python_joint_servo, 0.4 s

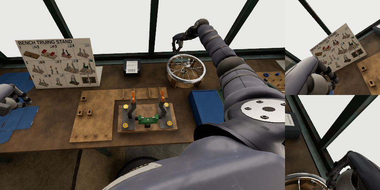R joints 50 48 -27 43 71 -58 -35, 644 -548 155, 0 0 -100, 99 17 0, 3, tips 15 34 124, 24 52 126, 6 54 125, -10 41 61, -21 40 55. L joints 55 72 -57 130 48 -60 48, 501 239 297, 20 -6 -98, -95 25 -21, 0, tips 10 -46 122, 22 -49 125, 6 -44 68, -10 -41 61, -22 -40 55. Torso joints 744. Base. Head -27 57. Camera 113 -32 692, 49 -25 -84, -45 -89 0
right.servo_j([0.872, 0.840, -0.480, 0.759, 1.245, -1.020, -0.604])
right.gripper.move(0.003)
right.move_thumb(0.015, 0.034, 0.124)
right.move_index(0.024, 0.052, 0.126)
right.move_middle(0.006, 0.054, 0.125)
right.move_ring(-0.010, 0.041, 0.061)
right.move_little(-0.021, 0.040, 0.055)
left.servo_j([0.960, 1.250, -0.990, 2.275, 0.837, -1.047, 0.833])
left.gripper.move(0.000)
left.move_thumb(0.010, -0.046, 0.122)
left.move_index(0.022, -0.049, 0.125)
left.move_middle(0.006, -0.044, 0.068)
left.move_ring(-0.010, -0.041, 0.061)
left.move_little(-0.022, -0.040, 0.055)
torso.move(0.744)
base.move(0.000, 0.000, 0.000)
head.move(-0.470, 0.991)

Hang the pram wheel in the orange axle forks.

right.servo_j([0.854, 0.827, -0.473, 0.738, 1.251, -0.994, -0.626])
right.gripper.move(0.036)
right.move_thumb(0.015, 0.021, 0.124)
right.move_index(0.023, 0.073, 0.125)
right.move_middle(0.006, 0.073, 0.125)
right.move_ring(-0.010, 0.041, 0.065)
right.move_little(-0.021, 0.039, 0.058)
left.servo_j([0.954, 1.257, -0.990, 2.281, 0.827, -1.040, 0.841])
left.gripper.move(0.001)
left.move_thumb(0.012, -0.046, 0.122)
left.move_index(0.021, -0.047, 0.125)
base.move(0.000, 0.000, 0.001)
head.move(-0.468, 0.991)
